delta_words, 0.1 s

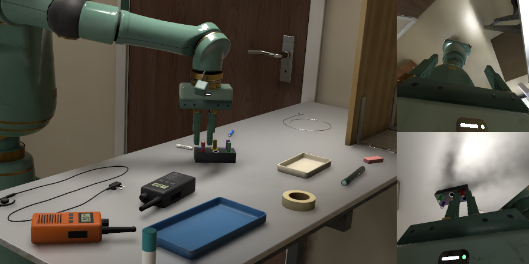R 32 421 1388, 0 100 0, -100 0 -10, 17. L -192 180 1836, 0 100 0, 10 0 -100, 110. Camera 473, 1 28 96, 100 -5 0

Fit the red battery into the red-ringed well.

R right 1 up 20 tipaway 0 L right 0
